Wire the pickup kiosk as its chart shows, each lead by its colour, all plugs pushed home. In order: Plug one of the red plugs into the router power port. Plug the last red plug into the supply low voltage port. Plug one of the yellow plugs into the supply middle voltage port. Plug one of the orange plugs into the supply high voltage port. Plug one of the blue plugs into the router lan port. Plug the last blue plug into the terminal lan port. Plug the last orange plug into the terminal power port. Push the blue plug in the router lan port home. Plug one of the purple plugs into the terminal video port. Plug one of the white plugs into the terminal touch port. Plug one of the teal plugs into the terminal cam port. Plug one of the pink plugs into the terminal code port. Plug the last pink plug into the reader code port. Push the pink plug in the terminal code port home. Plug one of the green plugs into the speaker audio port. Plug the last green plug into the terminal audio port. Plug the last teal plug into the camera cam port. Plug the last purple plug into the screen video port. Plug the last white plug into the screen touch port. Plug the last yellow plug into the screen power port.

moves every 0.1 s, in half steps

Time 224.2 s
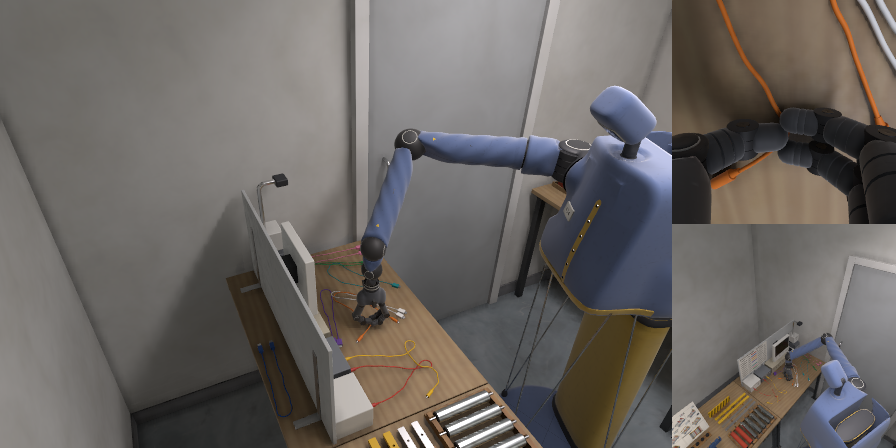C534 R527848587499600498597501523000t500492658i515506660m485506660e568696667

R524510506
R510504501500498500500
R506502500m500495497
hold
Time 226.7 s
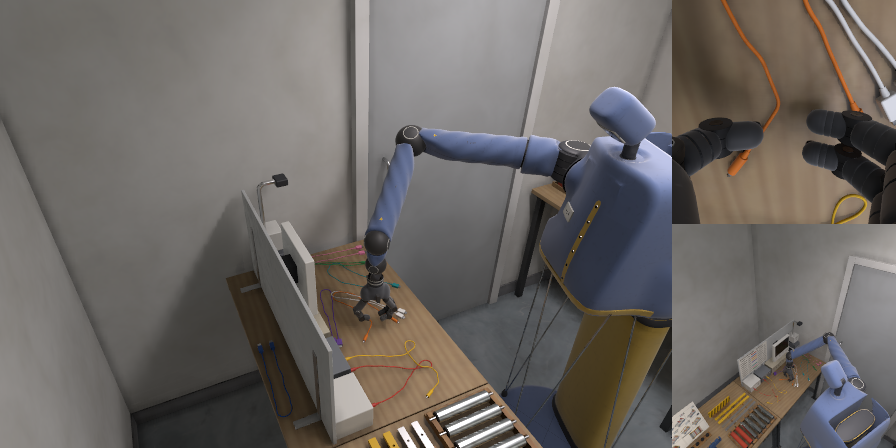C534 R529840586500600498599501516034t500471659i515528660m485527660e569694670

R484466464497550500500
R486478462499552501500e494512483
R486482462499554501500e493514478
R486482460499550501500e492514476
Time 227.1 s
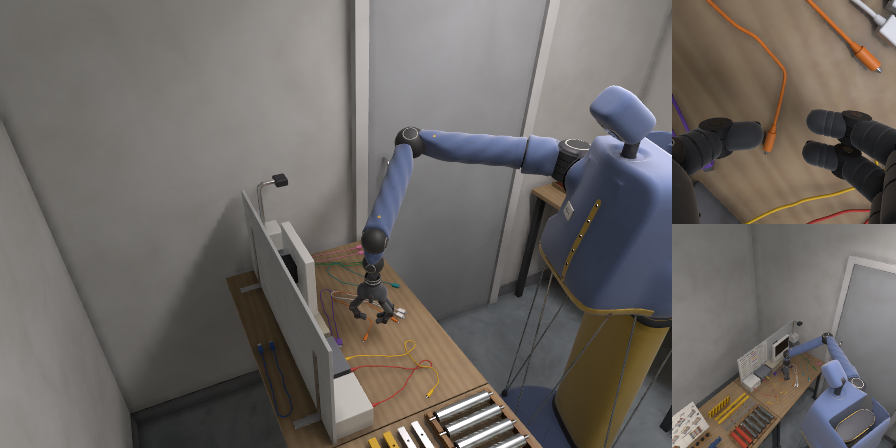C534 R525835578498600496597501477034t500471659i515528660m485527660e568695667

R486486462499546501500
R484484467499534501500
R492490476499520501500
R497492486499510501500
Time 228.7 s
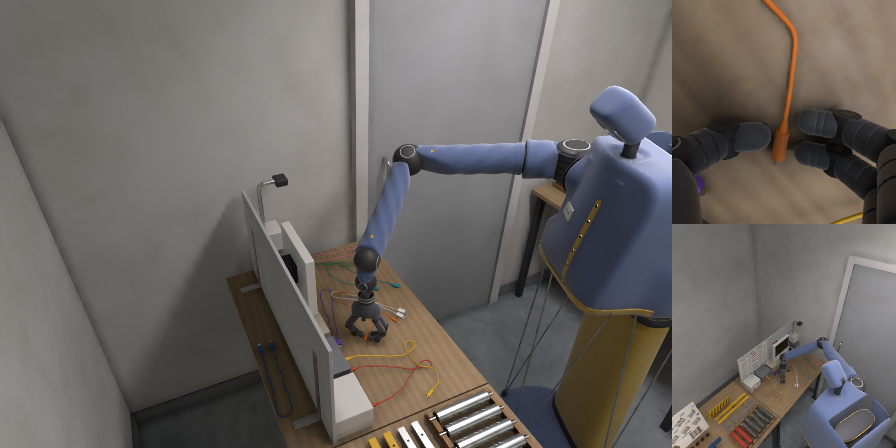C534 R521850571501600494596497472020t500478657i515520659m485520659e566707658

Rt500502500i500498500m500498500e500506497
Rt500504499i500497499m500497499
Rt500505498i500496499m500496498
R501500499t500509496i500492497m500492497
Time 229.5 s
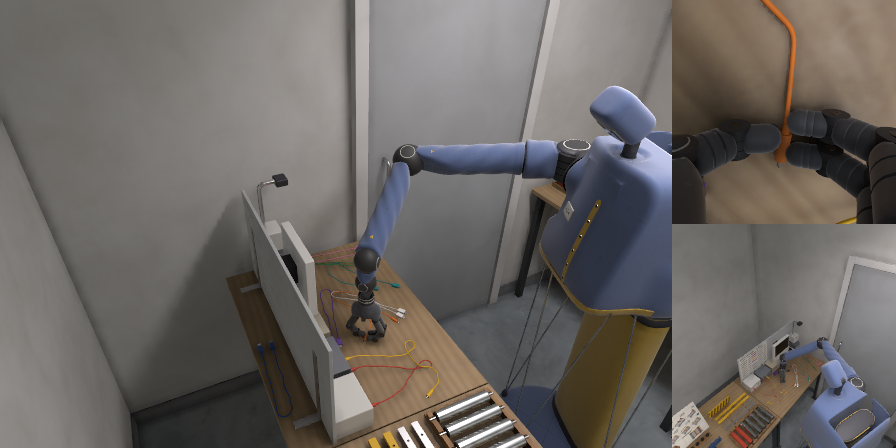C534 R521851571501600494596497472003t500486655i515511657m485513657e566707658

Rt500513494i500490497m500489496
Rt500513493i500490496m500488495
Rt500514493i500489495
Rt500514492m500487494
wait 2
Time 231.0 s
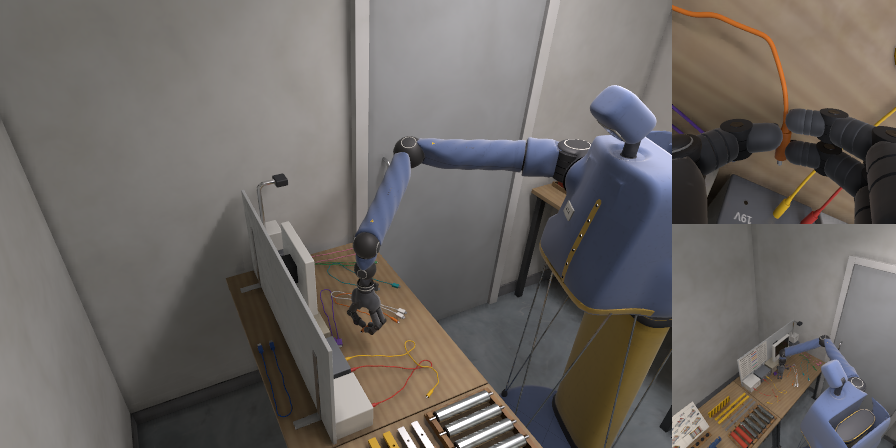C534 R520834567501600491581494442002t500487658i515511659m485512660e567701662

R488474454496554496500
R475494450494552497500
R461512451494548497500
R450532457496534499500
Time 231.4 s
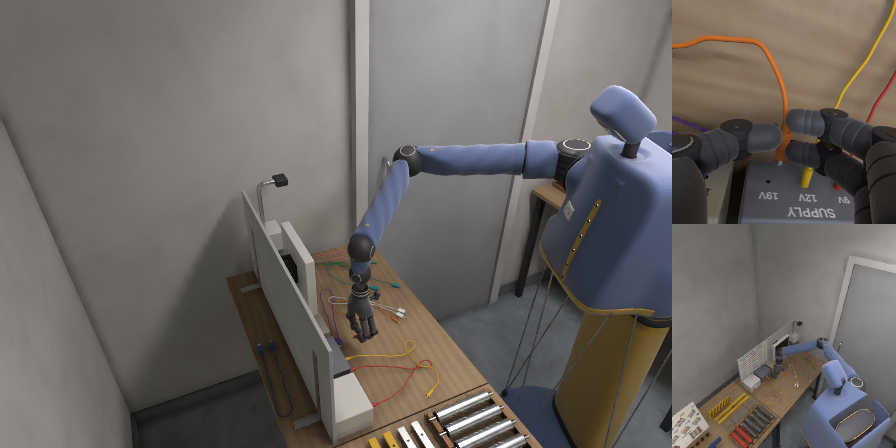C534 R514833557500599487553489416002t500487658i515511659m485512660e566708656

R443540464499516501500
R457536476
R473520486
R490508493499500501500
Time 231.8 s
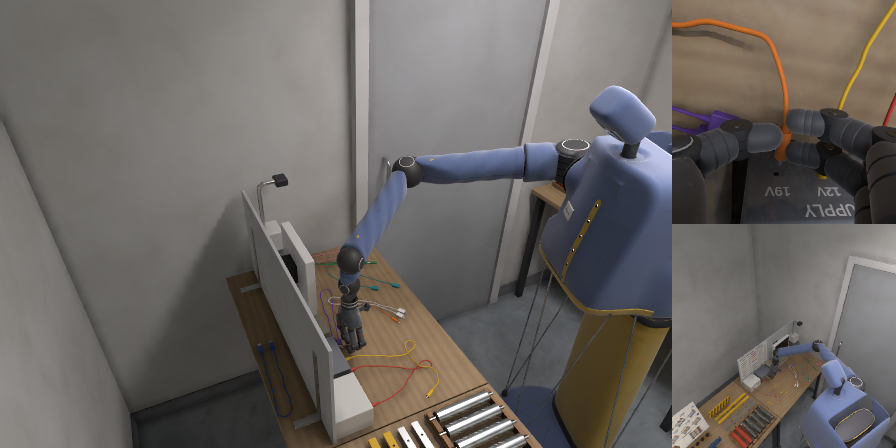C534 R505840552499599486546488412002t500487658i515511659m485512660e564714647

hold
R500498500
Re498498493
hold
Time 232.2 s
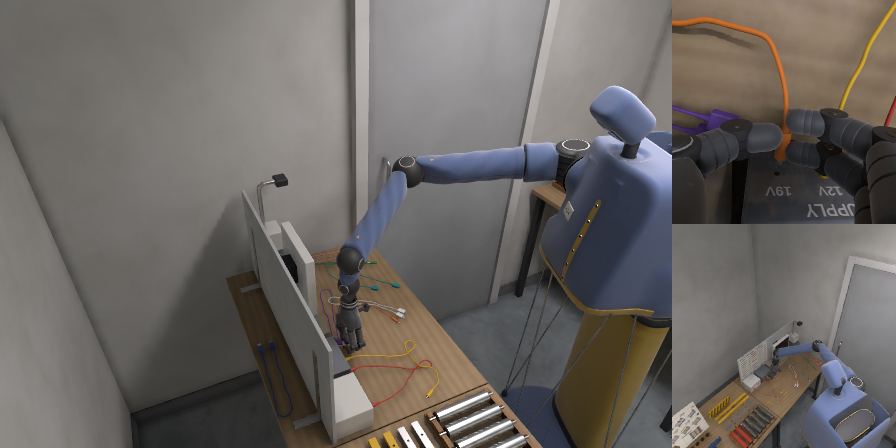C534 R504841551499599486546488412002t500487658i515511659m485512660e564714646

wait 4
R503498500
hold
hold
hold
R500498497
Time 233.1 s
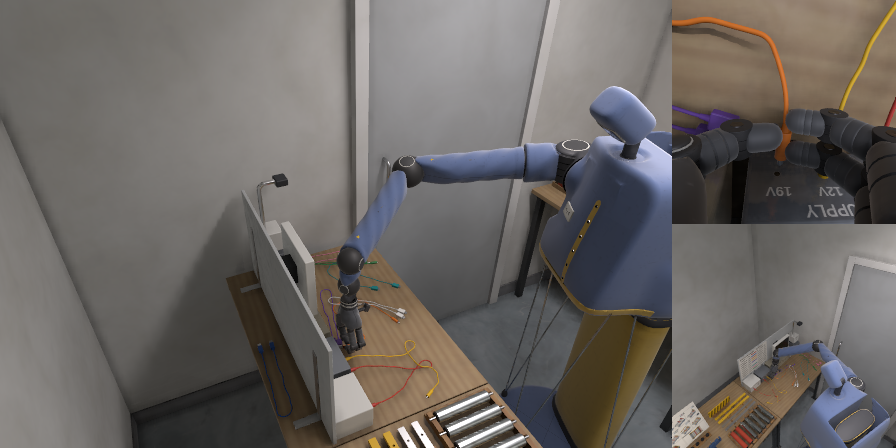C534 R504841552499599486546488412002t500487658i515511659m485512660e564713646

R496498496501500499500
R491498495
R493498493501502499500
R493500493501502499500
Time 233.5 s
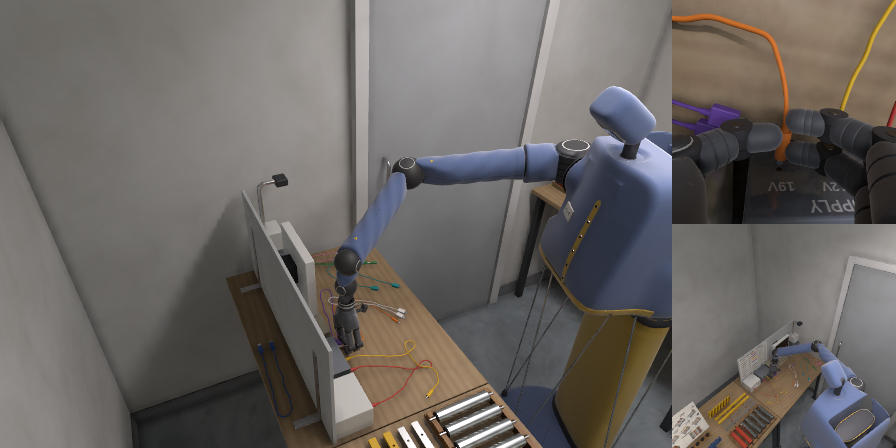C534 R502841551500599486545488412002t500487658i515511659m485512660e564713644

R493500493
R493500493
R491498495501500501500
R491496495
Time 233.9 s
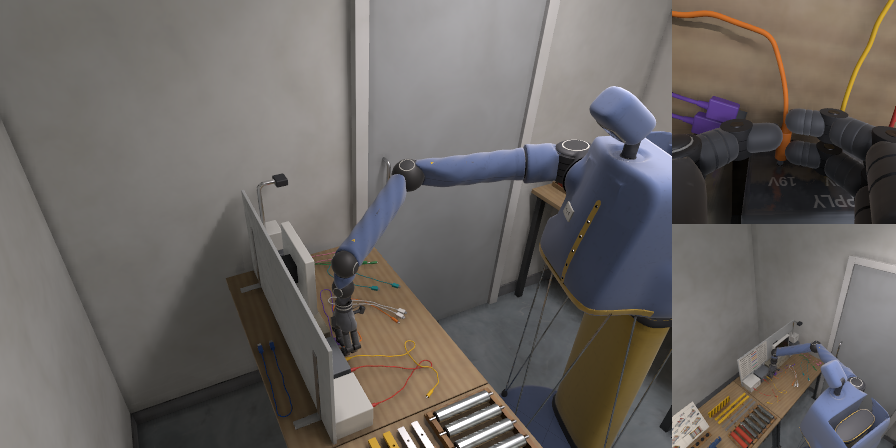C534 R500842550501599487545488412002t500487658i515511659m485512660e563714641

R491494495
R491494495
R490494493
R488494492
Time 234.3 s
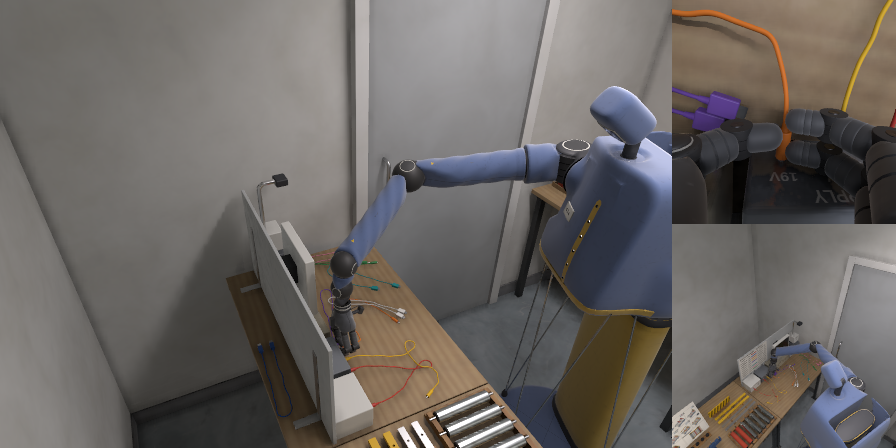C534 R499841550501599487545488412002t500487658i515511659m485512660e563714639

R487494491
R485494489
R488496492
R486494492
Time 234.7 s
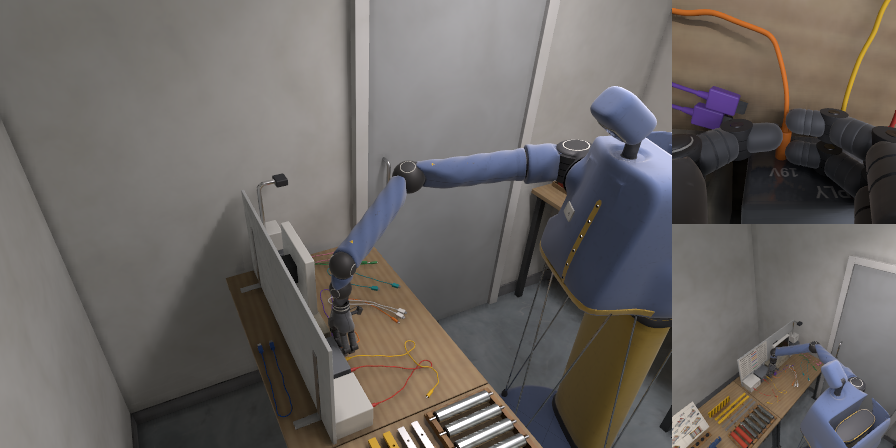C534 R498842549501599487545488412002t500487658i515511659m485512660e563714637

hold
R501498499500500500500
R501496499
hold
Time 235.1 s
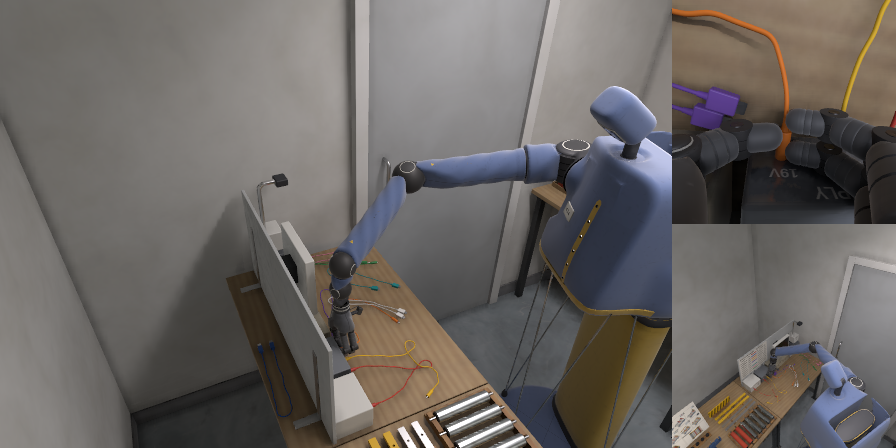C534 R498842549501599487546488412002t500487658i515511659m485512660e563714638

hold
hold
hold
R500494497t500516490i500487493m500485492
R501494499t500512492i500491495m500489494
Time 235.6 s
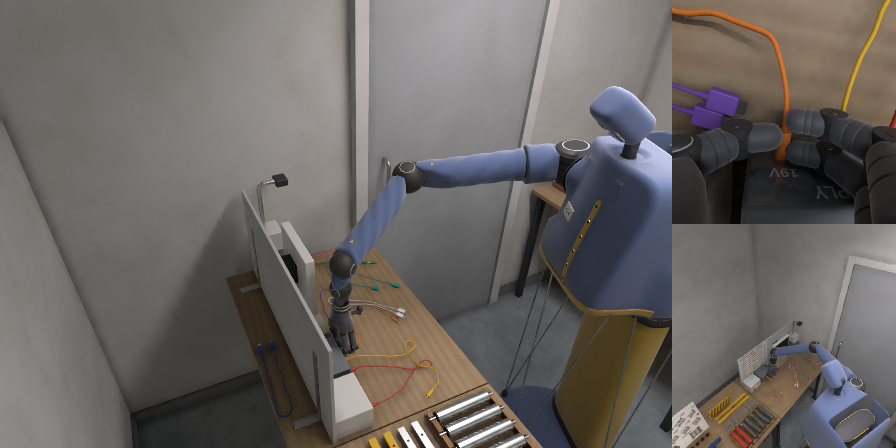C534 R498842549501599487545488412002t500487658i515511659m485512660e563714638

Rt500501498i500502498m500500497
Rt500490500i500511501m500510500
Rt500487501i500514501m500512500
R504494498t500488502m500511501
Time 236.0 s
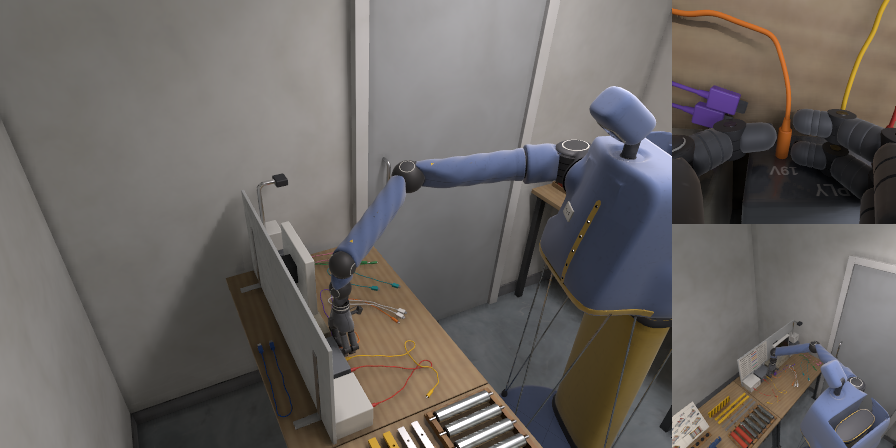C534 R498841549501599487545488412012t500482658i515517659m485517659e563714638

R513480501t500494501m500505501
R527464509t500499500
R562456524
R596456540
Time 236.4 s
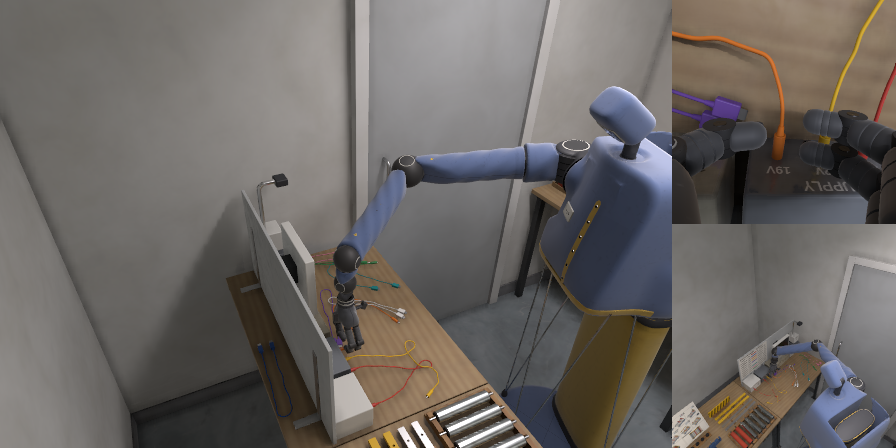C534 R505836552500599487545489412028t500474659i515525660m485525660e564711646

R609446544e517472597
R606432541e518464587
R592412533e519454574
R578398528e517448562
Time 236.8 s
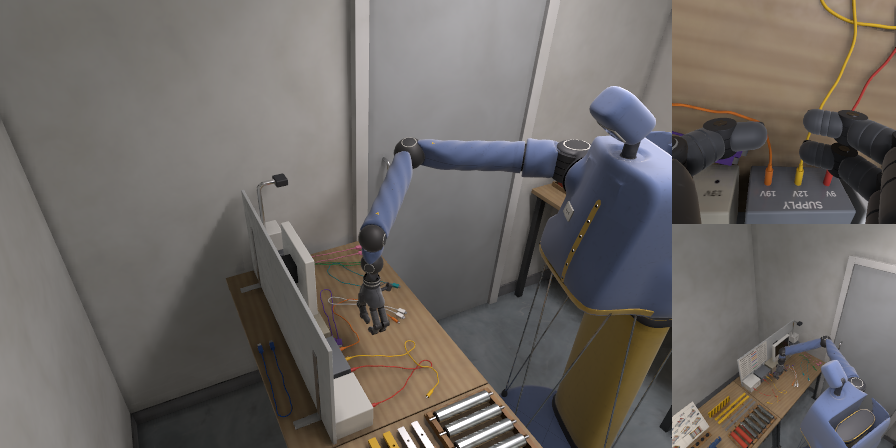C534 R526821561499599487545489412028t500474659i515525660m485525660e568702667

R565394524e516442550
R559406522e516448542
R543428515e511444524
R527454509e507442510
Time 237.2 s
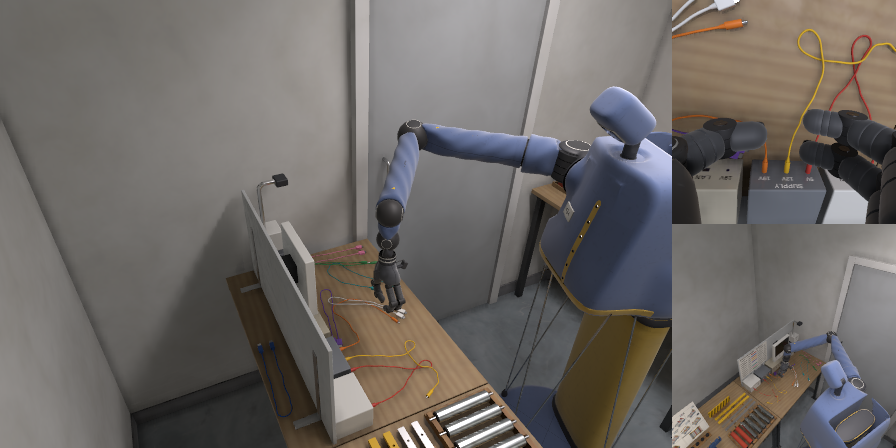C534 R537803565499599487546489412028t500474659i515525660m485525660e571690676

R511476502e503462500
hold
hold
hold
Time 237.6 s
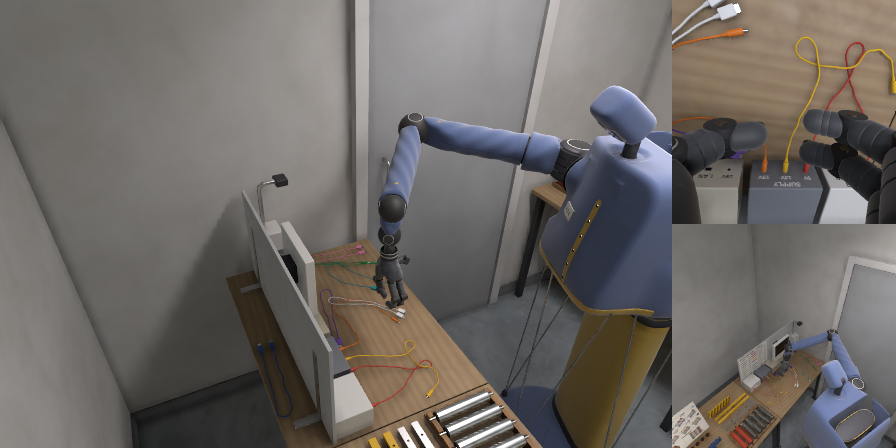C534 R539799566500599487545488412028t500474659i515525660m485525660e572685676

R503496497
R503488497e500496500
R503476497e500484503
R503462497e500468503
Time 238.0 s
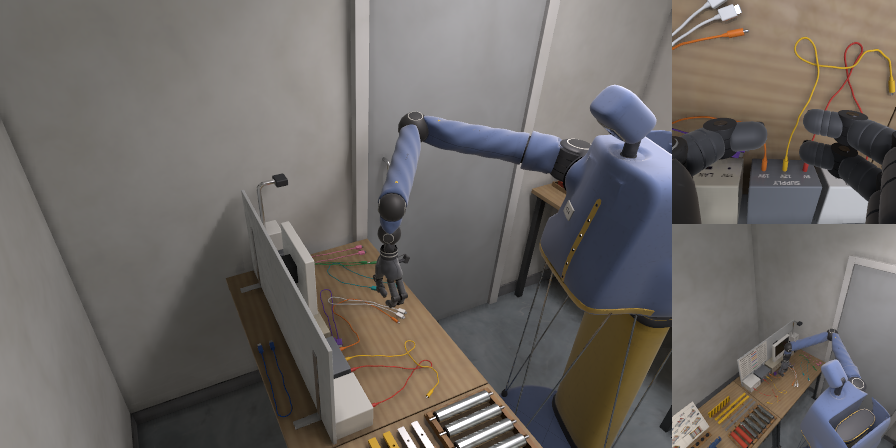C534 R539797566501599487546488412028t500474659i515525660m485525660e572683676

R503452497e500460503
R504444498e500454503
R503444500e500454503
R501450499e500456500
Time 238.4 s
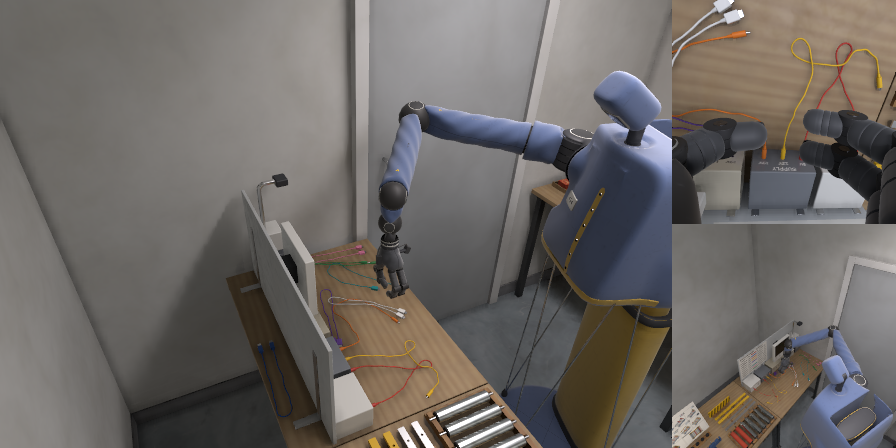C534 R539786566500599487546488412028t500474659i515525660m485525660e572672676

R501456499e500462500
R503460497e500466500
R503464497e500470503
R503464497e499470501
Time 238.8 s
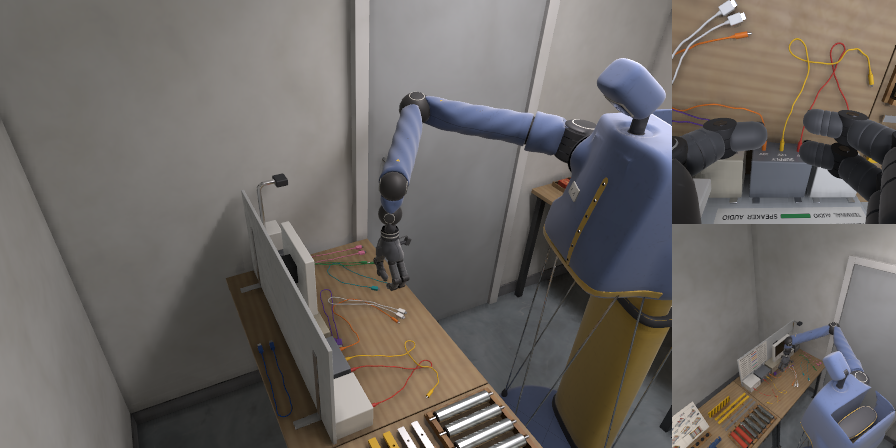C534 R539779566501599487546488412028t500474659i515525660m485525660e572664676

R501456499e500464503
R503454497e500462503
R503460497e499464501
R503474497e499472499
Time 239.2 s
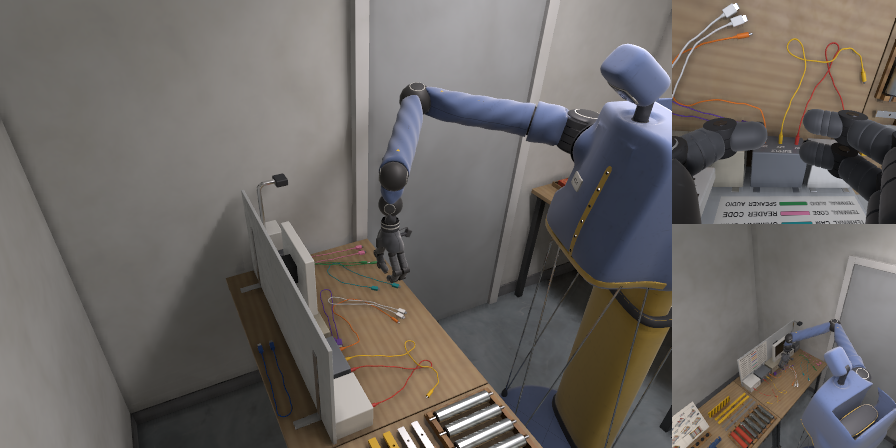C534 R539769566501599487546488412028t500474659i515525660m485525660e572655676

R503488497
hold
hold
hold
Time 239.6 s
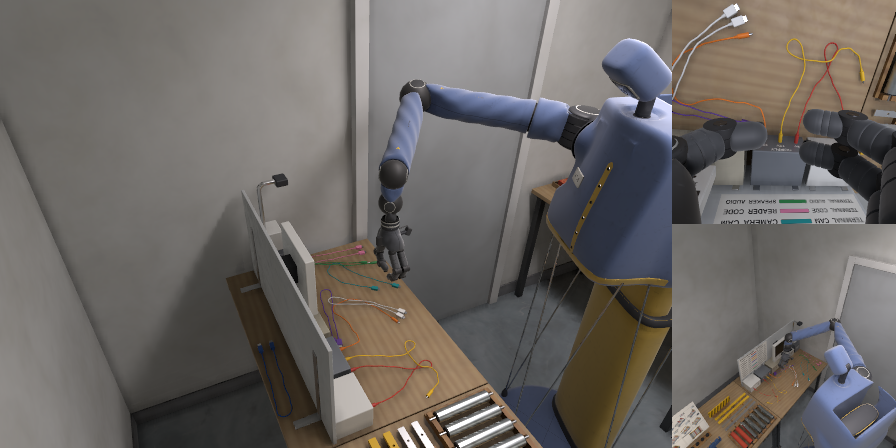C534 R539768566501599487546488412028t500474659i515525660m485525660e572654676

hold
R505486515500498500500t500496500i500503500m500504500
R504472537501494499500t500489502i500512504m500512503
R506456565506486497500t500486509i500519516m500520515
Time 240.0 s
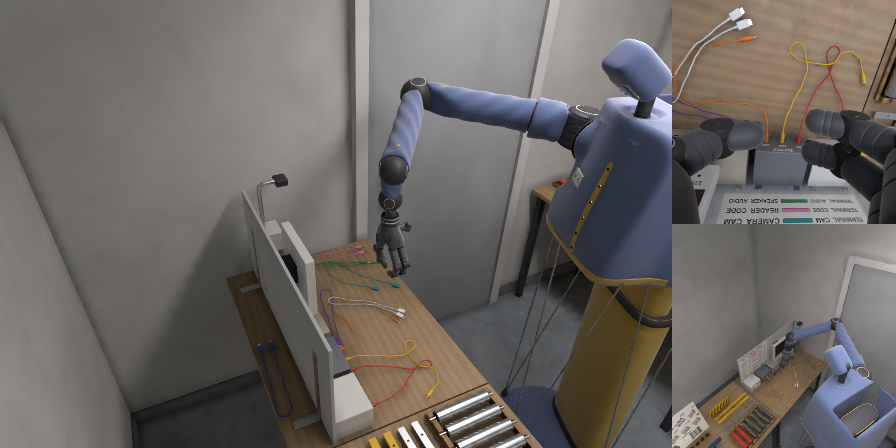C534 R539766570501599488547488413037t500470659i515529661m485529661e574652680

R508444583510480493500t500482517i500519517m500519517
R507438590511474491500t500487514e524446533
R507438590512472492500i500504504m500504504
R508440586515470492500i500501501
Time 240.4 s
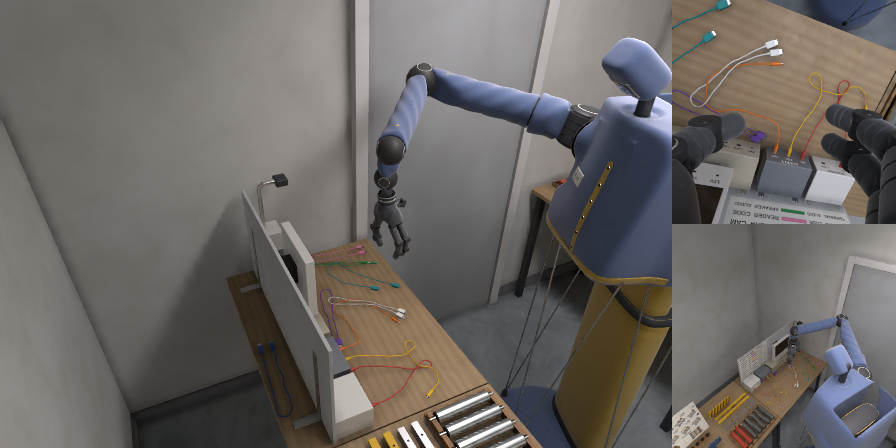C534 R540754589507600495562492422074t500452677i515548678m485548678e579641689

R509442587517468491500
R508440586518468492500t500499500
R506440587517468494500e525436512
R508438589517470496500e530418506
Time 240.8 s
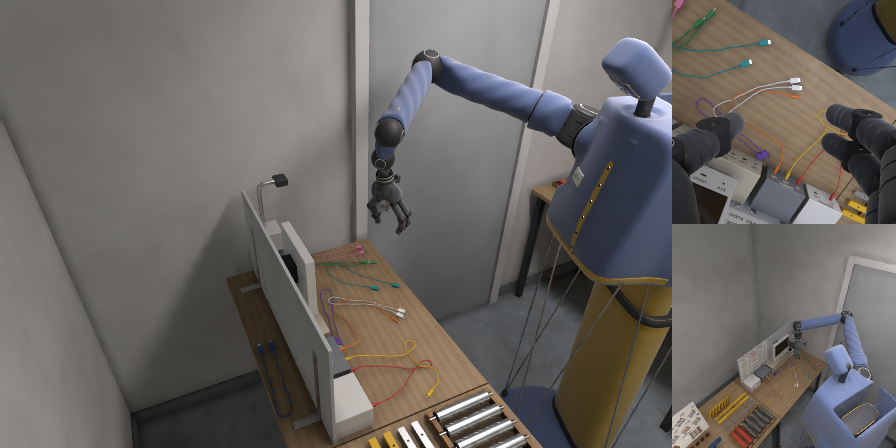C534 R542742609512599507578496438075t500451677i515548678m485549678e585630693

R509438590517472496500e536410503
R511440586514474497500e538416505
R509444579513478498500e540426510
R505458559510486498500e531436499
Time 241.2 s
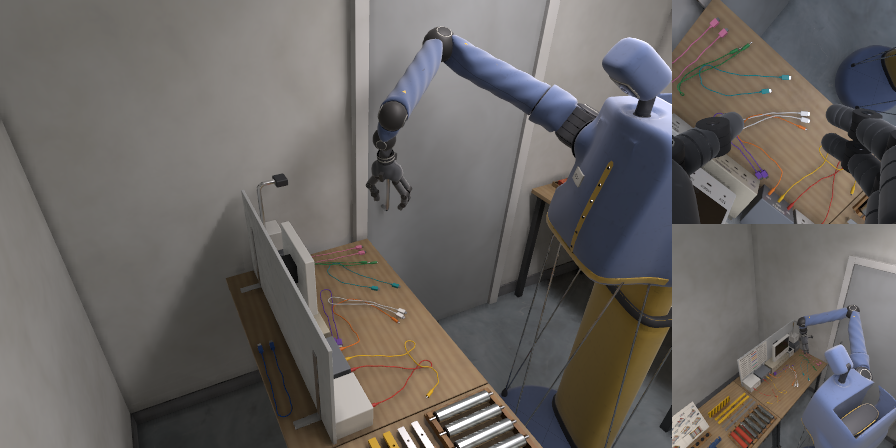C534 R543730628510598518588499453076t500450677i515548678m485549678e594612696

R504474537507494498500e522448491
R502486515e509470490
hold
hold
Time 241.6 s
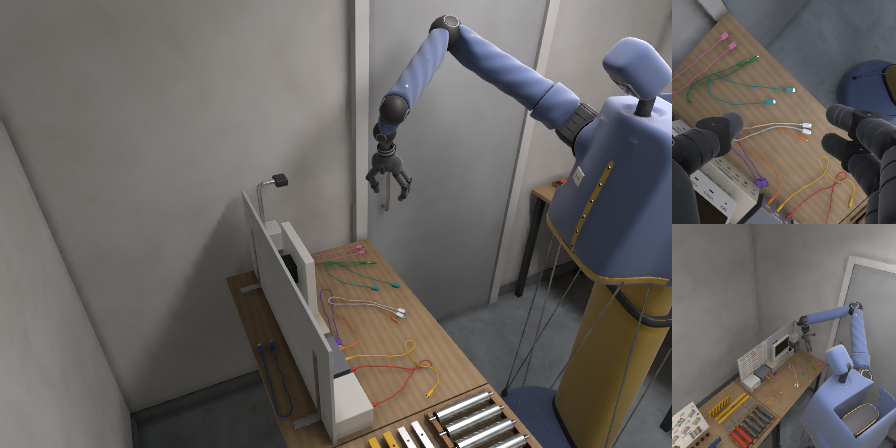C534 R544727633511597521590500456076t500450677i515548678m485549678e597604695

hold
hold
hold
R504494496
